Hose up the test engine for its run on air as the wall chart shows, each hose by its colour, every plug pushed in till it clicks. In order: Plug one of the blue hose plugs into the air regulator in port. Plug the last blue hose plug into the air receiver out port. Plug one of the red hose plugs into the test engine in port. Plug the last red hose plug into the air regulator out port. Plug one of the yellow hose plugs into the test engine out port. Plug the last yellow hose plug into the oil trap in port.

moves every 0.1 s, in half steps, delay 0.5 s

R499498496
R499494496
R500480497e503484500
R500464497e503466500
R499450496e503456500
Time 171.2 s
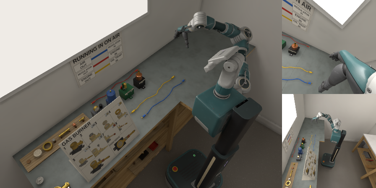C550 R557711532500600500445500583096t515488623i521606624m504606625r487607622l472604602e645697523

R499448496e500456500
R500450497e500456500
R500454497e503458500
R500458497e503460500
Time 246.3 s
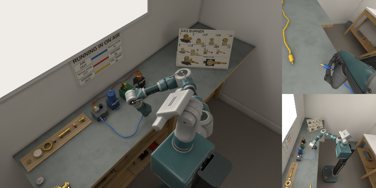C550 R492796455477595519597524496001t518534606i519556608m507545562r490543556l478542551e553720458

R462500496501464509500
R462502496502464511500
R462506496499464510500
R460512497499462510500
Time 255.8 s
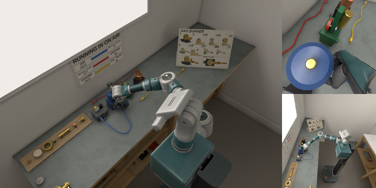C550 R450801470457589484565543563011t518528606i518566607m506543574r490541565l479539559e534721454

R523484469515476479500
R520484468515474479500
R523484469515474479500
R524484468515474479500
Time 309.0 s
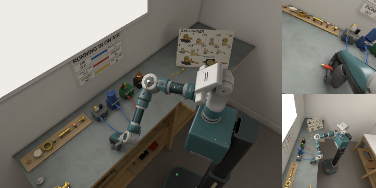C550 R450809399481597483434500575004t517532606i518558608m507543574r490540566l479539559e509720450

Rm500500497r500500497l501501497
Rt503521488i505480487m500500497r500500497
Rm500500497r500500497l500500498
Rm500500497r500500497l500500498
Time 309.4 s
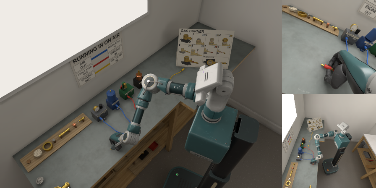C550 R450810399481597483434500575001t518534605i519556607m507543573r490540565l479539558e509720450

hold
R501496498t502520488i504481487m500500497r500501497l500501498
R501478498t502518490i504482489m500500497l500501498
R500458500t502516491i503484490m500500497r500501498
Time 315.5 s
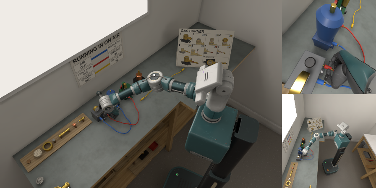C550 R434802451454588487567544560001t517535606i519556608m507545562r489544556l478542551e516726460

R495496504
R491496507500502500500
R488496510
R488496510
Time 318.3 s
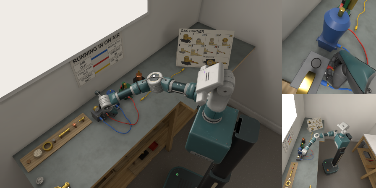C550 R431802453454588486563543565000t514537605i518557608m507545562r489544556l478542551e515726458

R505498496499504498500
R507498494498504499500
R509498493498504499500
Rt504520487i504480485
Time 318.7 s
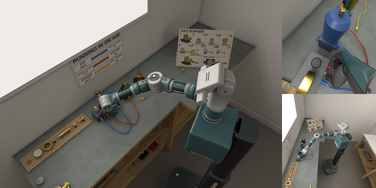C550 R432802453453587486563544565000t515536605i518557608m507545562r489544556l478542551e515726459

R507498494t503517490i503483489r500500499l501500500
Rt503519488i504481487
Rt504521486i504479485
Rt504522485i504479484
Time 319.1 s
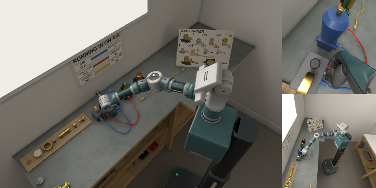C550 R432802453454588486565544562000t516536606i519556608m507545562r489544556l478542551e515726459

R503498497
hold
hold
hold
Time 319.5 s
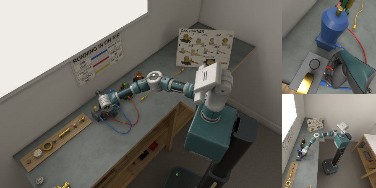C550 R432802453454588486565544562000t516536606i519556608m507545562r490543556l478542551e516726460

R501498498
hold
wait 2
Rt504521486i504479485
R505498496t502511494i502489494
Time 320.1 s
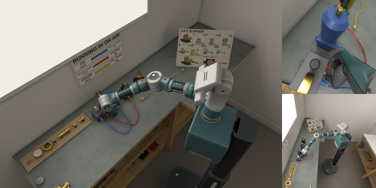C550 R432802453454588486565544562000t516536606i519556608m507545562r490543556l478542551e515726459

R507498494t500499500i500499500
R506498492i499501500
Rt500498499i498501499
R505500495t499498499i499502499
Rt499497499i499503499
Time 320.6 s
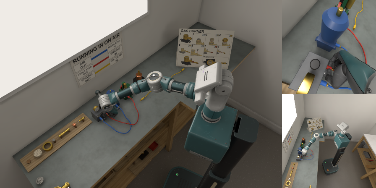C550 R432802453454588486565544562000t516536606i520556609m507545562r490543556l478542551e516726459

Rt500491500i498510499m500499505r500499502l500499501
Rt501493501i499508499m500499506r500498506l501497503
Rt502497501m500500506r500499504l501498506
Rm499500506r500498506l500499504
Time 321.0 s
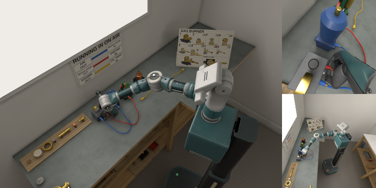C550 R433802452454588486565544562004t516533606i519558609m507545562r490543556l478542551e516726460

Rm499499505r500499505l500500502
R501496498m500499504r500498503l500500502
Rr500500502
hold
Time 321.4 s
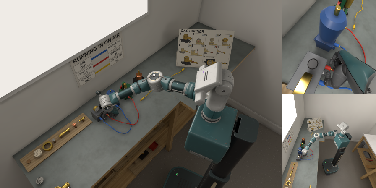C550 R433802452454588486565544562015t516526606i518567607m507544568r490542560l479540554e516726460

R510484499m500500501r500500501l501500502
R521466500
R535454505502496499500
R550456507503488497500
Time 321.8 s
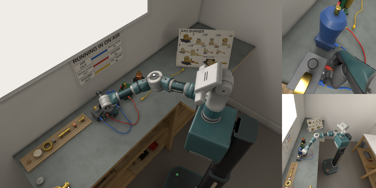C550 R433802452454588486565544562014t517527606i518567607m506543574r490540565l478540557e516726460

R552468515505478496500
R548486524507470496500
R544498529510466497500
R544500529510464497500
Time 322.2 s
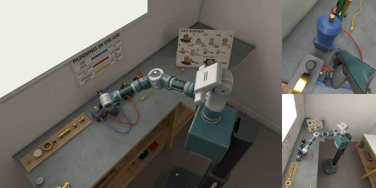C550 R437796453454588486565543563014t517527606i518567607m506543574r490540566l479540559e519722466

R544500531510464499500
R542500532511464501500
R544500531513464501500
R544500529513464501500
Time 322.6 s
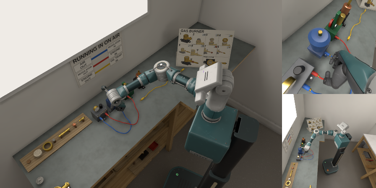C550 R447792458459590482552539576014t517527606i518567607m506543574r490540566l479540559e528718476

R544500529510466499500
R542500530510466499500
R542500532511464501500
R544500531511464501500
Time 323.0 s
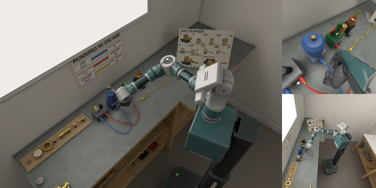C550 R457793465465591479529532590014t517527606i518567607m506543574r490540566l479540559e538716484

R544500531511466501500
R544500529511466501500
R544500529511464501500
R544500529511464501500
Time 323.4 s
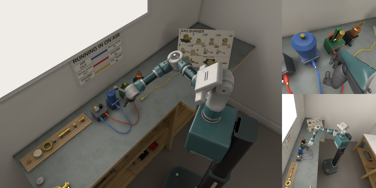C550 R466793472470593478504525597014t517527606i518567607m506543574r490540566l479540559e550713491

R544500529513464501500
R544500529513466501500
R544500529511466501500e562486507
R544500529509464502500
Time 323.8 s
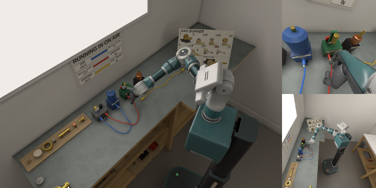C550 R475793479475594478479517596014t517527606i518567607m506543574r490540566l479540559e564712496

R544500529509464502500
R544502531509466504500
R542506530510466506500
R539516527508470506500
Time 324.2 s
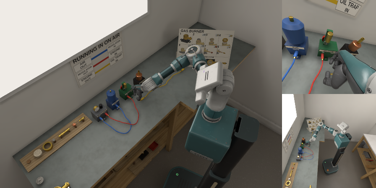C550 R485794486480596480454509589014t517527606i518567607m506543574r490540566l479540559e577710498

R528528517505478503500
R512538507502490501500
R502532499
R501516496
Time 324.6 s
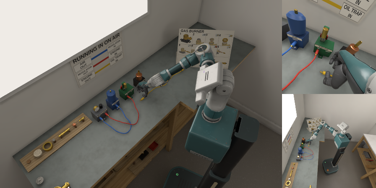C550 R494795493483597481433502574014t517527606i518567607m506543574r490540566l479540559e591709498

hold
hold
hold
R499498498
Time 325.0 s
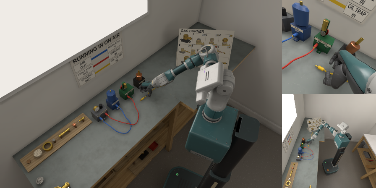C550 R497801496483597482426500567014t517527606i518567607m506543574r490540566l479540559e594711498

hold
hold
hold
hold
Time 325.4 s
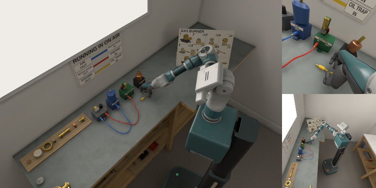C550 R497802495483597482426500567014t517527606i518567607m506543574r490540566l479540559e594711498

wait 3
R501498496
R498500494
R495504491
R493506490
R493506490500502500500
R495506491
R495506491
R495506491
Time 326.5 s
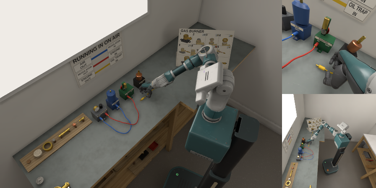C550 R497802495483597482426500567014t517527606i518567607m506543574r490540566l479540559e593711498

R498508492
R498510494
R498510494
R498508494
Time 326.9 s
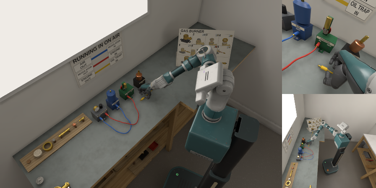C550 R495803494483597482426500568014t517527606i518567607m506543574r490540566l479540559e591712498

R499510496500502500500
R499510498
R501510498
R501510498
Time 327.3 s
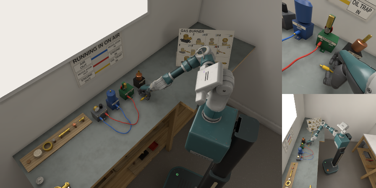C550 R495806492483597482426500568014t517527606i518567607m506543574r490540566l479540559e589713498

R501510498
R501510498
R501498498
hold
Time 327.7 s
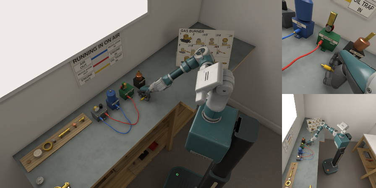C550 R494808492483597482427500568014t517527606i518567607m506543574r490540566l479540559e588714498

R499498498
hold
hold
hold
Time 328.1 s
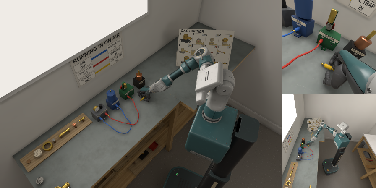C550 R494810492483597482427500568013t517527605i518567607m506543574r490540566l479540559e588715498

R501500498
R501502498
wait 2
Rt500505500i500495500
hold
Ri500495500
Ri501495500
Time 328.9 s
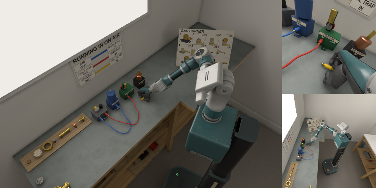C550 R494810492483597482427500568013t517527606i518567607m506543574r490540566l479540559e588715498

Rt500501501
Rt500502501i501495500
Rt500503500i500495500
R499502498t500504500i500495500
Rt500503498i500497498m500500499
